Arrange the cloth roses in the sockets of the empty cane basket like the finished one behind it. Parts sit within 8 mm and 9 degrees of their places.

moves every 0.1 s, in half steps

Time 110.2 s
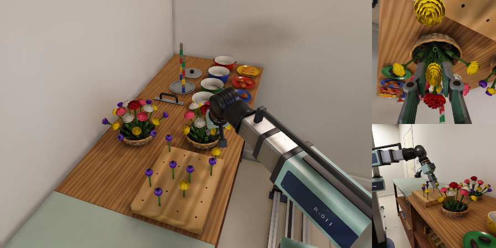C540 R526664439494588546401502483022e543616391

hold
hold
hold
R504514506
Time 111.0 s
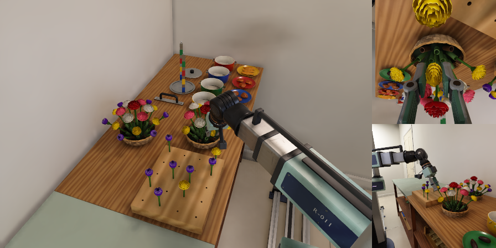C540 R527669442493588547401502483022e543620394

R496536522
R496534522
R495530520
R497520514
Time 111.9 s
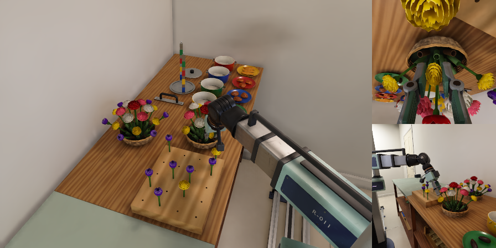C540 R526675446493588547401502483022e542625398

hold
hold
hold
hold
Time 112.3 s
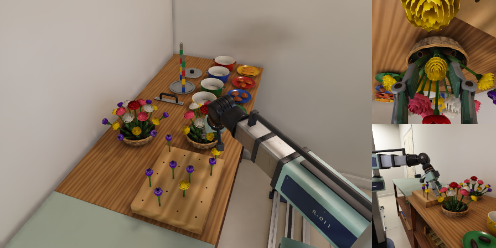C540 R526675446493588547401502483046e542625398

R499498497
R502482487
R502462470499502502500
R493448441492506503500
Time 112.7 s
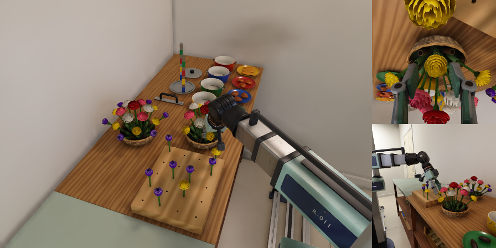C540 R526672444493588547401501484046e543623397

R480446414482512505500
R464454396472520506500
R453466383464526509500
R445478375460530509500
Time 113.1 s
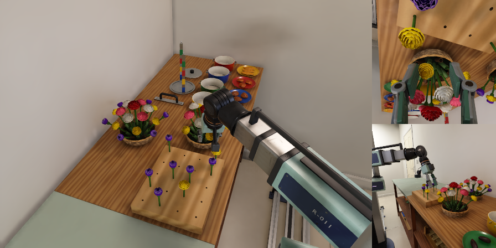C540 R522665431494593537400497492046e539615389

R442486373458532508500
R440490373457532506500
R438492372458534504500
R438498372457534501500
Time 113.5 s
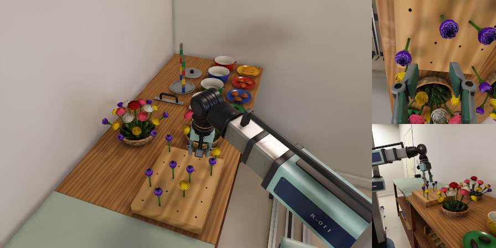C540 R512663409495599515401493513046e531611382

R440502373458534499500
R441514380461530499500
R446528391465528498500
R459548420474520498500
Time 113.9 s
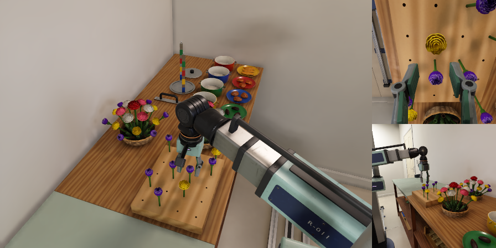C540 R504665392497600497404498528046e523611376

R474562449
R488564474491506500500
R496554489
R499536497
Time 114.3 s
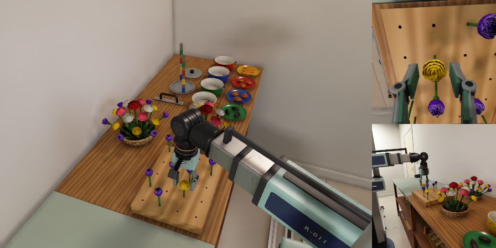C540 R501675386497599490406500533046e520619374

hold
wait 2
R500500500
hold
R500500500500500500475
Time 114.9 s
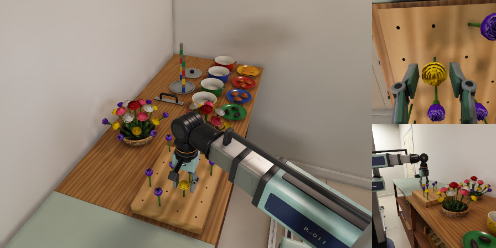C540 R501676386497599490406500533046e521621374

hold
hold
hold
hold
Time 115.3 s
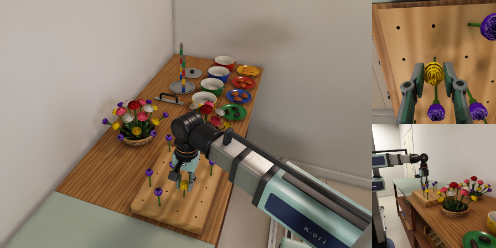C540 R501676386497599490406500533028e520621374

hold
hold
hold
hold
